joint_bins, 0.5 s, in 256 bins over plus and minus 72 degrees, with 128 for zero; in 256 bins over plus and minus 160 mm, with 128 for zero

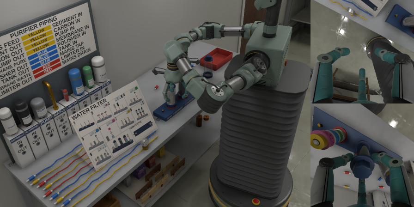R joints 82 2 -78 89 -144 127 146, 461 68 965, 0 -1 -100, 29 96 -1, 51, tips 0 -33 146, 28 17 146, -31 16 146. L joints 131 79 -104 115 -127 141 -66, 346 434 1121, 1 0 -100, 64 -77 1, 69, tips 0 43 147, 37 -21 147, -37 -21 147. Torso joints 374. Base. Camera -178 1556 2017, 39 -69 -60, -89 -45 -6

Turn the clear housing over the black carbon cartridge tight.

128 128 128 128 128 128 128 112 128 106 135 153 141 138 102 143 139 128 128 128 128 128 128 128 125 128 128 128 128 128 128 128 128 128 128 128 128 128
